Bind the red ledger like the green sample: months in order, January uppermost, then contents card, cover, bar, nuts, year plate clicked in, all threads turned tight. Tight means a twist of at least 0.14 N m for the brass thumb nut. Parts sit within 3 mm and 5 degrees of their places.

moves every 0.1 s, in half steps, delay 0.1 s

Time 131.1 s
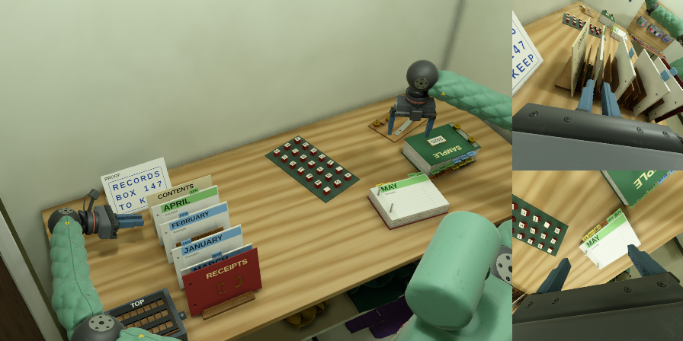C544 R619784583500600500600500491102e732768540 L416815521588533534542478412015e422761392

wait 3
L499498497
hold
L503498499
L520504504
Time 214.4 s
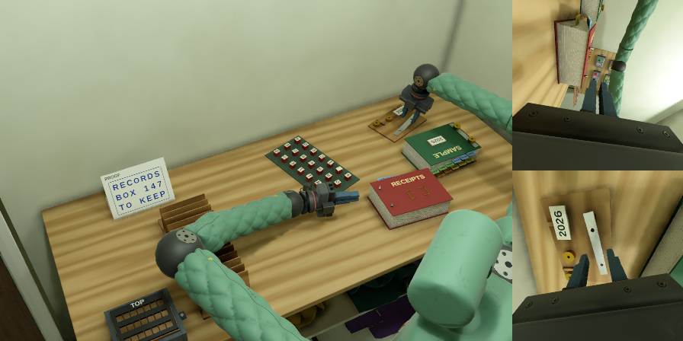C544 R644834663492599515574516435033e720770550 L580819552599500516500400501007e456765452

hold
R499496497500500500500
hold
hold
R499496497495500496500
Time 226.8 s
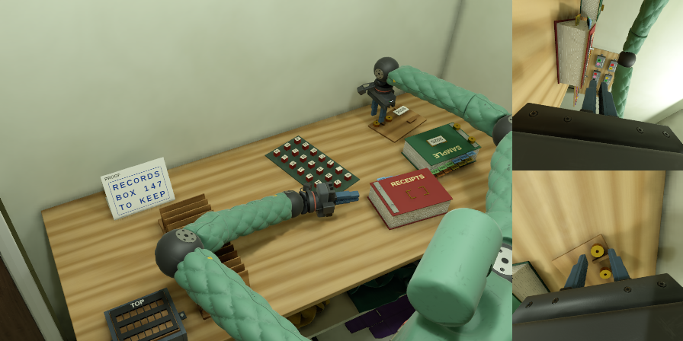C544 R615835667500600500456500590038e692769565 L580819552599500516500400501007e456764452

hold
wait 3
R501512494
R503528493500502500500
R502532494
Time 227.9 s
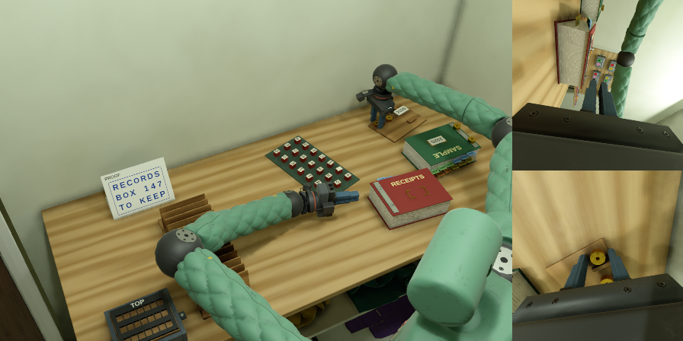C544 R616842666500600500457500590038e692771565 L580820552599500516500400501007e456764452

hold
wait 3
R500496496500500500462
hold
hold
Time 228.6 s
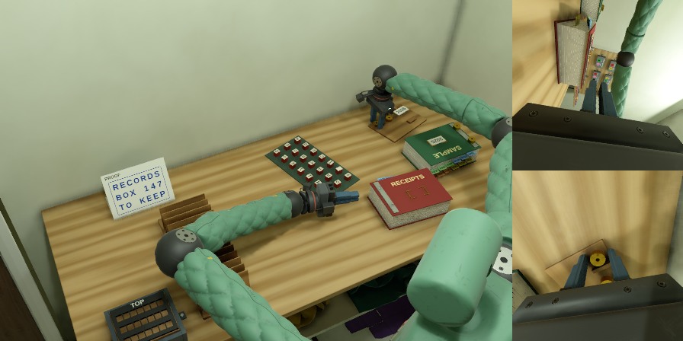C544 R615843666500600500457500590025e692771565 L580820552599500516500400501007e456765452

hold
R501486498
R502468496
R499460487500494500500
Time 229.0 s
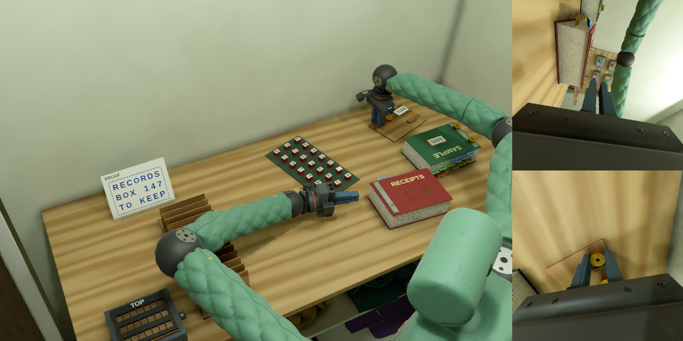C544 R616841666500600500457500590024e693771565 L580820552599500516500400501007e456765452

R497464472500484500500
R493472451500468500500
R488476425500452500500e528494486
R487476408500442500500
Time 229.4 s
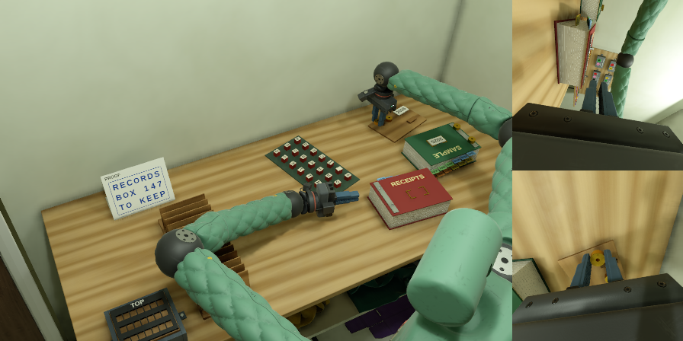C544 R614835657500600500438500578024e700769562 L580820552599500516500400501007e456765452

R485472398499436502500
R484470393497432501500
R486472394498432499500
R485472392498430499500
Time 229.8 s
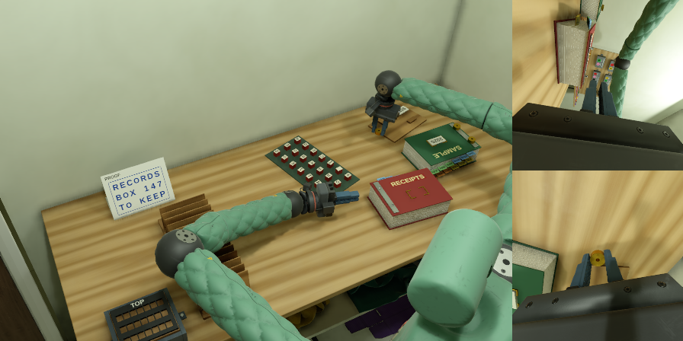C544 R611830635500600501409500541024e711769556 L580819552599500516500400501007e456765452

R483472391498430499500
R483472391498430499500
R484474393498430499500e521498485
R485472392497428501500e519496486
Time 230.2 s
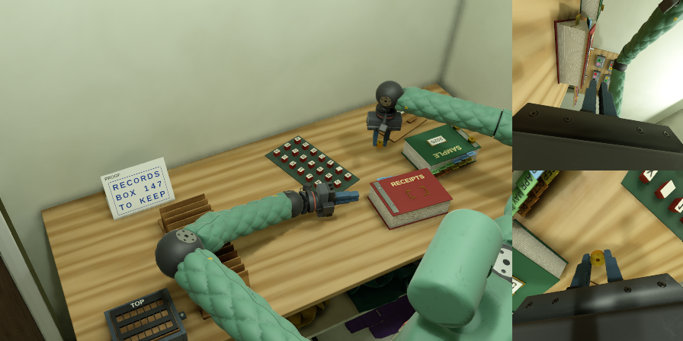C544 R608825613500600501400500491024e718769551 L580819552599500516500400501007e456765452

R484472393497430501500e515496489
R483474393500432500500
R483472393500432500500
R484472393498430499500
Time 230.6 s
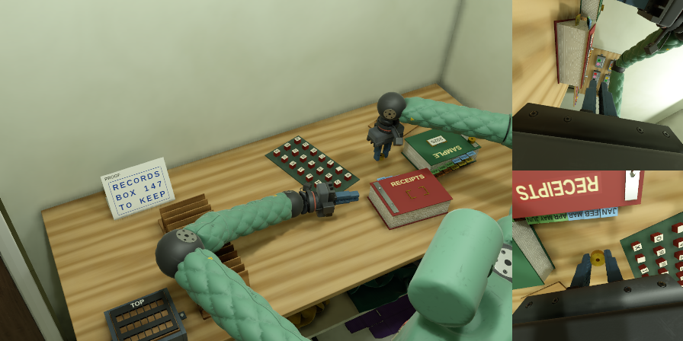C544 R605820592500600501417500445024e723769547 L580820552599500516500400501007e456765452

R484472393498430499500
R486476405498438499500
R489480424498452499500
R491484444498466499500
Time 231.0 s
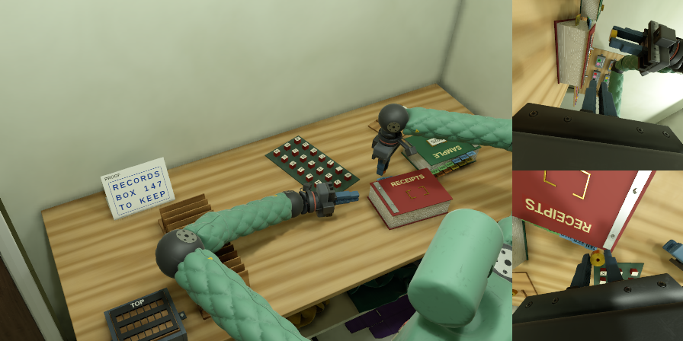C544 R602816573500600500448500414024e725769546 L580819551599500516500400501007e456765452

R495488461500476500500
R498492475500484500500
R497494486500492500500
R498494490500496500500
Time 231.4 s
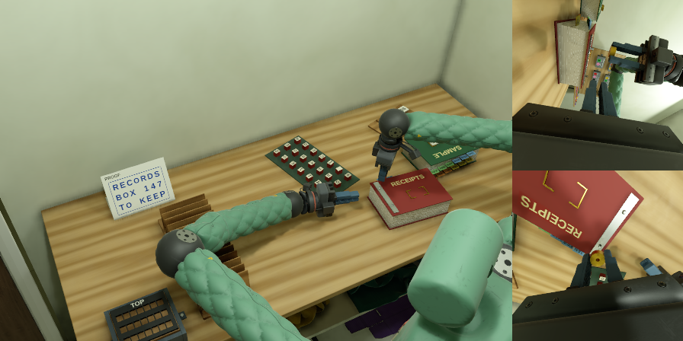C544 R601814567500600500460500408024e725769546 L580820552599500516500400501007e456765452

hold
hold
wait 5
R502518496
R502538496
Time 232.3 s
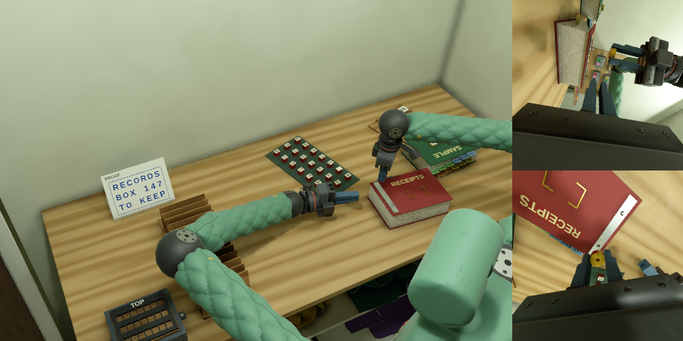C544 R601814567500600500461500408024e725769546 L580819552599500516500400501007e456765452

R502542496
R500534496
R500524496
R500514496
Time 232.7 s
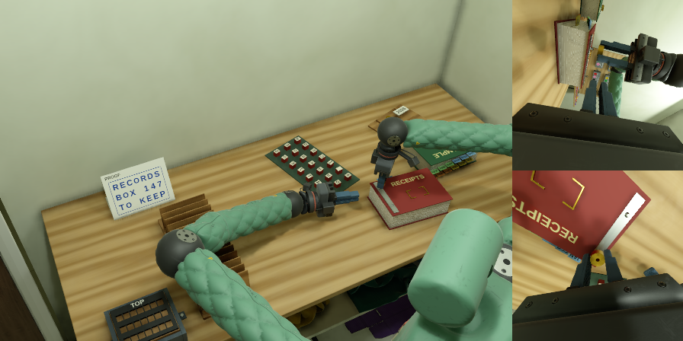C544 R601823566500600500461500408024e725770545 L580820552599500516500400501007e456765452

R501504498
hold
hold
hold
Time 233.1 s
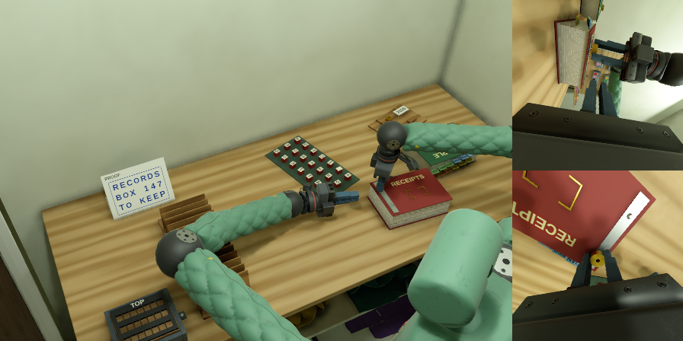C544 R601825566500600500461500408023e726770545 L580820552599500516500400501007e456765452

R499496497500544500500
R499496497500590500500
R499496497500610500500
R501496498500612500500
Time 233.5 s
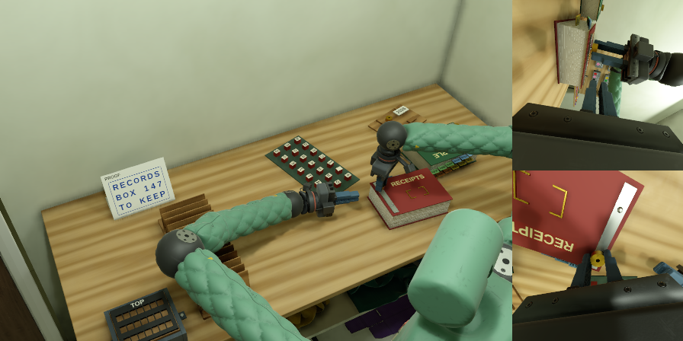C544 R601825566500600500427500432023e725771546 L580819552599500516500400501007e456765452

R501496498500612500500e497494503 Le508506506
R503496499500612500500
R503496499500612500500
R503496499500612500500
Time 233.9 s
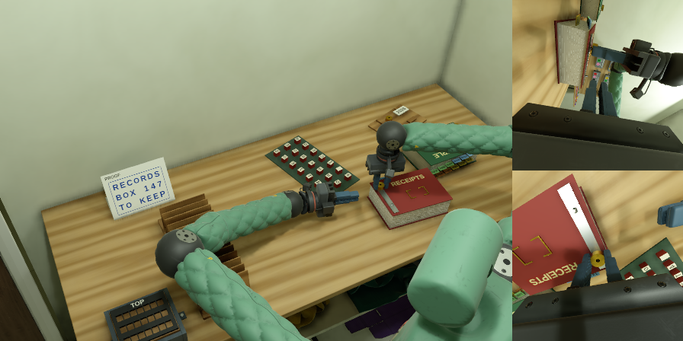C544 R601825566500600500400500506023e725770545 L580820552599500516500400501007e456765452

R503496499500610500500
R503494497500612500500
R503494497501610498500
R503494497501612498500
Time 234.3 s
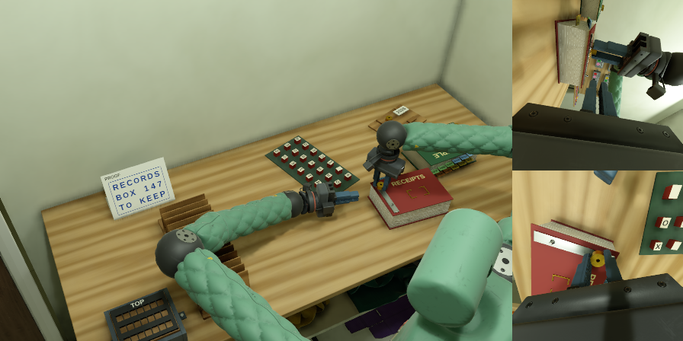C544 R601825566500600500435500576023e726771545 L580820552599500516500400501007e456765452

R502494496500614500500
R502494496500612500500e493494506 Le508508506
R502494496501612498500
R502494496501610498500
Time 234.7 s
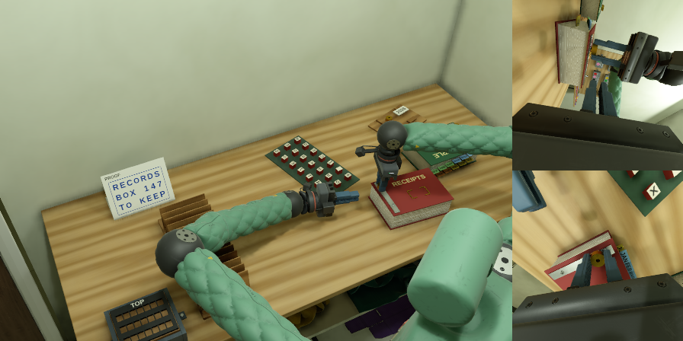C544 R601825567499600500511500599023e726770545 L580819552599500516500400501007e456765452

R502494494500612500500
R501494494500612500500
R501494494500612500500
R500494496500612500500
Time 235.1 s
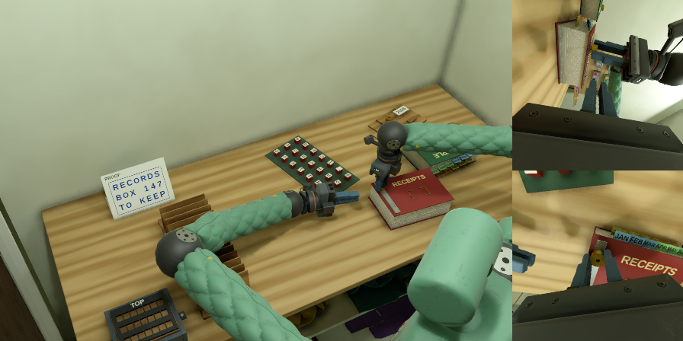C544 R601825567500600500580500560023e726770545 L580820552599500516500400501007e456765452

R500494496498610499500
R498494495500610500500
R498494495500610500500
R497494497499610502500e493494506 Le510508507
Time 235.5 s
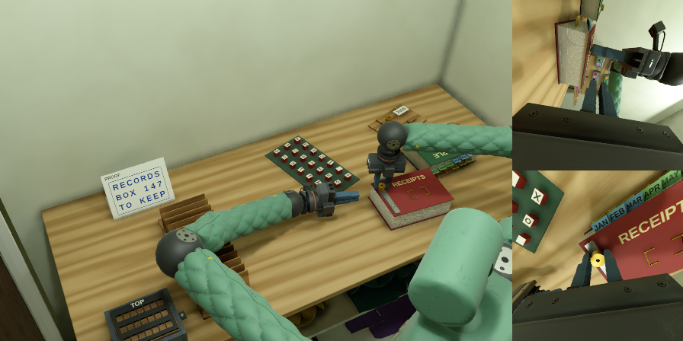C544 R602825566500600500599500483023e726771545 L581820552599500516500400501007e456765452

R497494497499610502500
R497494497500614500500
R497494497500614500500
R496494498499606502500
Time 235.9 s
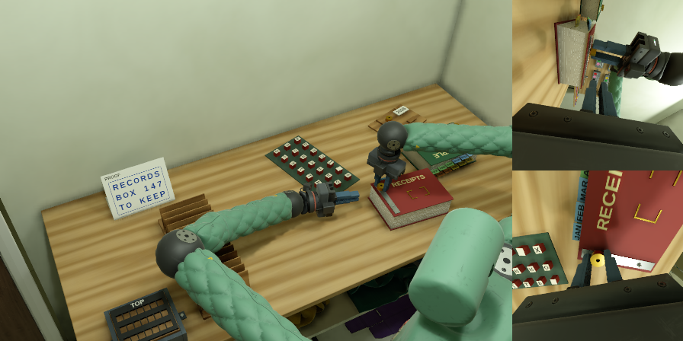C544 R602825566501600500555500417023e726770545 L580819552599500516500400501007e456765452

R496494498499566502500
hold
hold
hold
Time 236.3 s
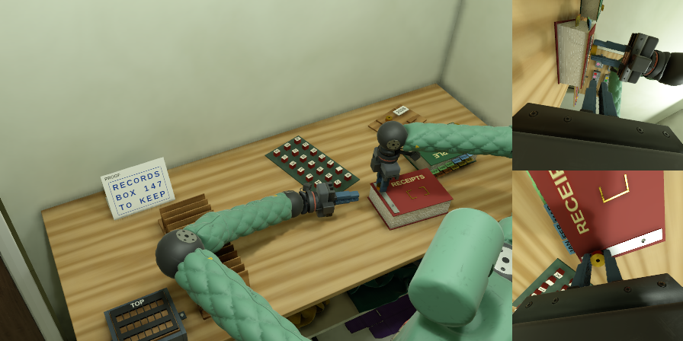C544 R602825566500600500519500402023e726770545 L580820552599500516500400501007e456765452

R497494497502500501510
hold
hold
hold
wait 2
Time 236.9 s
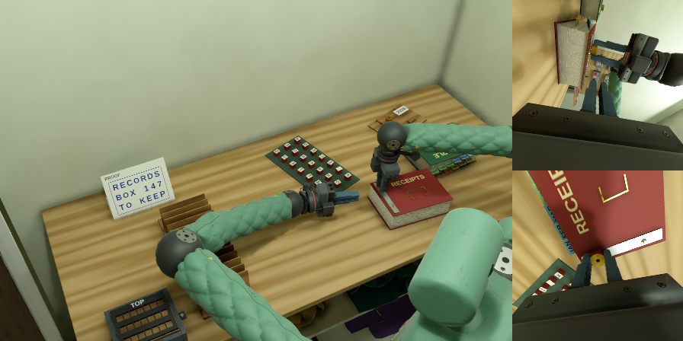C544 R602825566500600500518500402023e726770545 L580820552599500516500400501007e456765452

hold
hold
R501496498500476500500
R501496498500434500500
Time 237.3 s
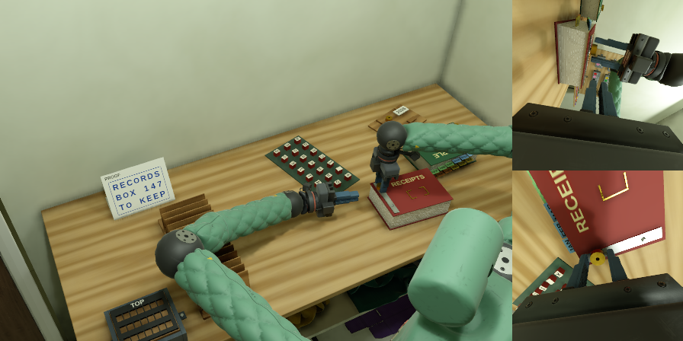C544 R601825566500600500520500402033e726770545 L580820552599500516500400501007e456765452

R501498498500404500500
R499496497500394500500
R499496497500394500500
R500496496500392500500e493496506 Le508506506
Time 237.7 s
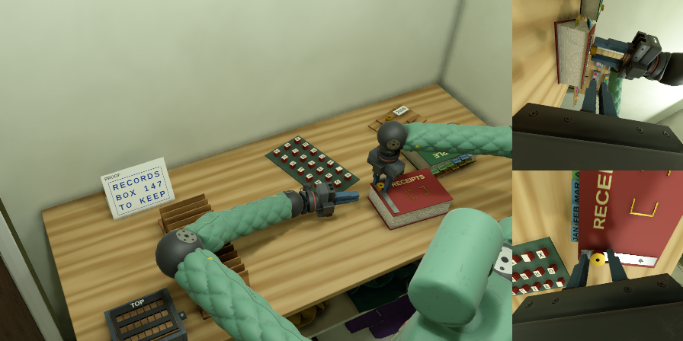C544 R601825566500600500577500437033e726771545 L580820552599500516500400501007e456765452

R502496496500392500500
R501494498502392501500
R501498498500394500500
R499498497500394500500
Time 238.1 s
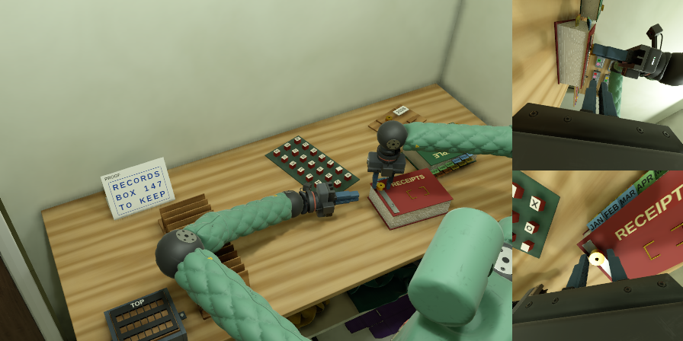C544 R601825566500600500599500511033e726770545 L580820552599500516500400501007e456765452

R499496497500394500500
R499496497502392501500
R500496496500392500500
R502496496500392500500
